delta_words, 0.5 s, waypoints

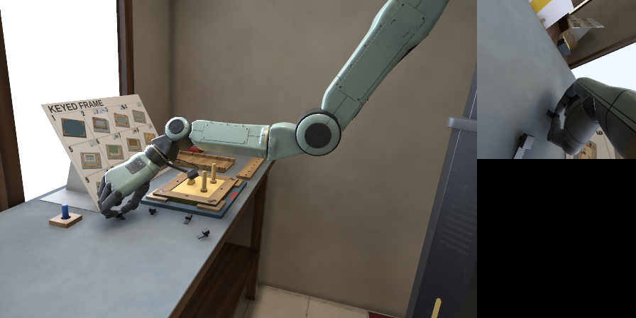R -283 377 726, -40 90 16, -56 -10 -82, 2, tips 22 39 128, 24 68 130, 8 53 88, -14 49 79. Base. Camera 374, 2 28 96, 100 -7 0

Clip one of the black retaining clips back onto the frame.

R right 1 up 15 away 2 close 2t501507498i501494498m500500492r500501493 B500500500
